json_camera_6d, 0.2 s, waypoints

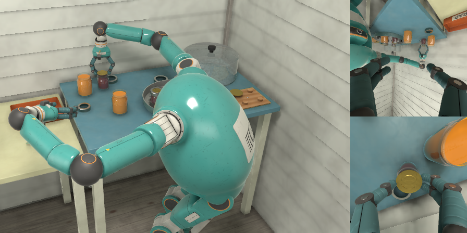R -377 -233 2068, -5 84 55, -100 -2 -7, 50, tips 0 -34 145, 12 34 147, -12 33 147. L -414 -33 1481, 33 -18 93, -93 -24 28, 77, tips 0 47 146, 12 -46 146, -12 -47 146. Base. Camera 1058, 5 -83 -55
{"right": {"position": [-0.377, -0.233, 2.068], "rotation": [0.049, 0.549, -0.834, -0.997, -0.017, -0.070], "gripper": 0.050, "thumb": [0.000, -0.034, 0.145], "index": [0.012, 0.034, 0.147], "middle": [-0.012, 0.033, 0.147]}, "left": {"position": [-0.414, -0.033, 1.481], "rotation": [-0.169, 0.955, 0.242, -0.930, -0.236, 0.283], "gripper": 0.077, "thumb": [0.000, 0.047, 0.146], "index": [0.012, -0.046, 0.146], "middle": [-0.012, -0.047, 0.146]}, "base": [0.000, 0.000, 0.000]}

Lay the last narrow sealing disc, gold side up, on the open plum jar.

{"right": {"position": [-0.378, -0.225, 2.073], "rotation": [0.047, 0.550, -0.834, -0.997, -0.021, -0.069], "gripper": 0.047, "thumb": [0.000, -0.033, 0.146], "index": [0.012, 0.032, 0.147], "middle": [-0.012, 0.032, 0.146]}, "left": {"position": [-0.414, -0.033, 1.481], "rotation": [-0.165, 0.956, 0.241, -0.929, -0.234, 0.288], "gripper": 0.077, "thumb": [0.000, 0.048, 0.146], "index": [0.012, -0.047, 0.146], "middle": [-0.012, -0.047, 0.146]}, "base": [0.000, 0.000, 0.001]}
